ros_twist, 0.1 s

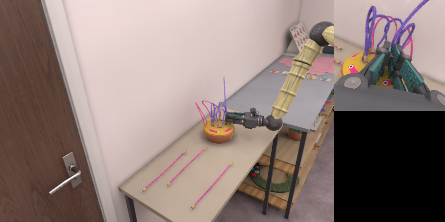R 796 -275 124, 95 31 2, 31 -95 0, 7. Base. Camera 281 865 847, 56 -68 -48, -79 -61 -8

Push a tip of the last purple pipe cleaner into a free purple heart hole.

twist: {linear: {x: -0.001, y: -0.006, z: -0.028}, angular: {x: 0.00, y: 0.00, z: 0.00}}
gripper: {position: 0.003}
cmd_vel: {linear: {x: 0.000, y: 0.000}, angular: {z: 0.00}}
